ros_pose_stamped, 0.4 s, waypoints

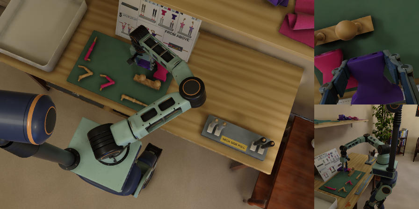R 484 58 76, -1 -3 -100, 0 100 -3, 65. Base. Camera -48 -233 1481, 25 10 -96, 39 -92 0
pose: {position: {x: 0.4836, y: 0.0576, z: 0.0758}, orientation: {x: -0.001, y: -1.000, z: 0.017, w: 0.005}}
gripper: {position: 0.0653}
base: {forward: 0.0000, left: 0.0000, turn_left: 0.000}

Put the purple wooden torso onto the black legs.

pose: {position: {x: 0.4860, y: -0.0620, z: 0.1544}, orientation: {x: 0.034, y: -0.973, z: 0.114, w: -0.200}}
gripper: {position: 0.0558}
base: {forward: 0.0000, left: 0.0001, turn_left: 0.000}
